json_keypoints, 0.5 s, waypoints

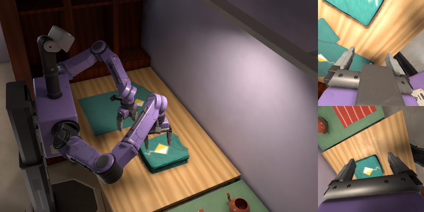R 451 -344 1069, 4 -20 -98, -99 11 -6, 94. L 383 -79 968, 0 0 -100, -87 -50 0, 94. Base. Camera 40 -1245 2119, 31 70 -64, 94 -34 8
{"right": {"points": [446.0, -320.3, 1186.1, 507.5, -350.4, 1072.3, 394.4, -337.6, 1064.9]}, "left": {"points": [382.8, -79.4, 1087.5, 333.8, -107.8, 967.3, 432.6, -51.0, 967.7]}, "base": [0.0, 0.0, 0.000]}

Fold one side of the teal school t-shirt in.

{"right": {"points": [446.8, -319.2, 1186.0, 508.4, -349.4, 1072.3, 395.4, -336.2, 1064.7]}, "left": {"points": [383.9, -79.0, 1087.6, 333.8, -107.2, 967.9, 432.7, -50.4, 967.4]}, "base": [0.0, 0.0, 0.236]}
